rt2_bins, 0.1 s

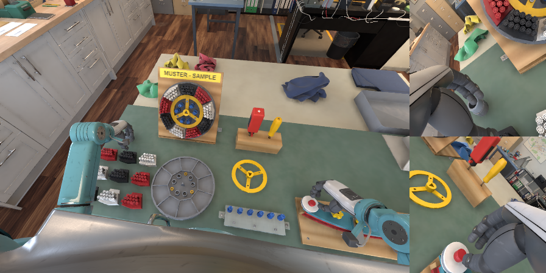R 290 -333 121, 3 1 -100, 97 24 3, 18, tips 15 30 124, 24 64 126, 6 63 125. L 439 378 100, 1 0 -100, -98 -19 -1, 52, tips 15 -13 124, 23 -80 125, 7 -80 125. Base. Camera 96 10 681, 57 8 -82, 14 -99 0

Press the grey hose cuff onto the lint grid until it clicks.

0 128 128 128 128 128 128 206 128 128 128 128 128 128 128 128 128 139 136 125 130 127 140 117 128 128 128 128 128 128 128 128 128 128 128 128
